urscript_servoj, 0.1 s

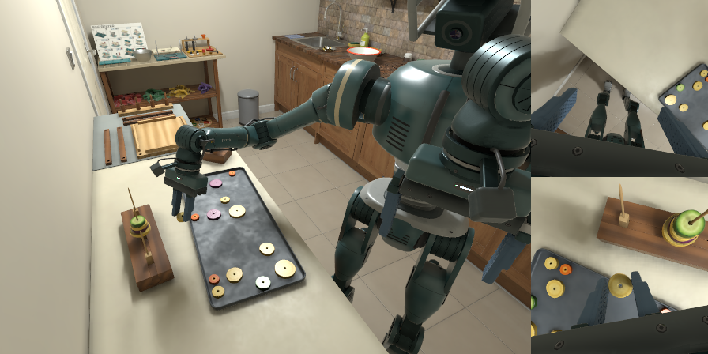R joints 10 53 9 99 -124 91 -2, 458 -480 141, 37 3 -93, 7 -100 0, 31. L joints 122 21 -100 80 -61 97 -122, 474 81 403, 0 0 -100, 0 -100 0, 110. Torso joints 494. Base. Camera 807 68 690, -65 -49 -57, -60 80 0
servoj([0.1660, 0.9316, 0.1602, 1.7281, -2.1701, 1.5831, -0.0364]) # right
rq_move(182) # right
servoj([2.1346, 0.3724, -1.7485, 1.3992, -1.0624, 1.6965, -2.1277]) # left
rq_move(0) # left
set_torso([0.494])
set_base([0.000, 0.000, 0.0000])

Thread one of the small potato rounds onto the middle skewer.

servoj([0.3553, 0.9626, 0.0836, 1.5110, -2.1552, 1.5852, -0.1650]) # right
rq_move(188) # right
servoj([2.1337, 0.3729, -1.7489, 1.4001, -1.0626, 1.6957, -2.1275]) # left
